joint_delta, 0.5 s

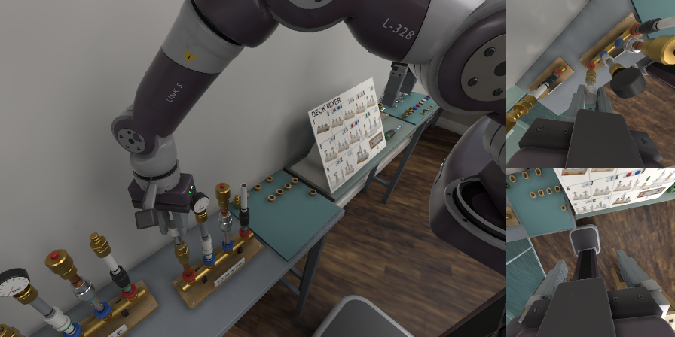R joints -13 -1 24 122 0 35 13, 327 -124 383, 0 0 -100, 0 -100 0, 94. L joints 36 55 1 83 0 40 -86, 454 475 257, 0 0 -100, -77 -64 0, 24. Torso joints 942. Base. Camera 124 585 677, 54 -53 -65, -69 -72 1

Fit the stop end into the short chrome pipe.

R500500500500500500500500 L498511504495496488504476 B500500500
